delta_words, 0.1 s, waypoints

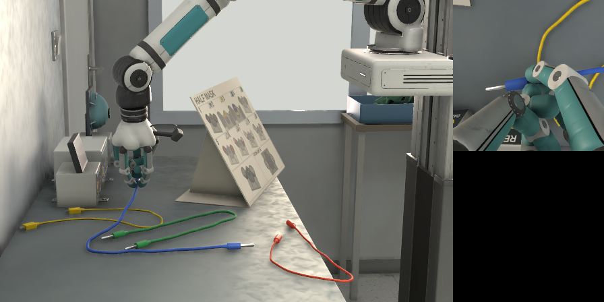R -202 441 1654, 0 99 17, -91 7 -40, 17, tips 0 30 91, 11 -6 148, 5 12 148, 6 -3 126, 18 3 107. Base. Camera 515, 0 22 98, 100 -1 0

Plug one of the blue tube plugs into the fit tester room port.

R left 7 up 19 away 26 ccw 8 tipright 1 open 1t500497509i496506497m501494498r502492491l503503490 B500500500
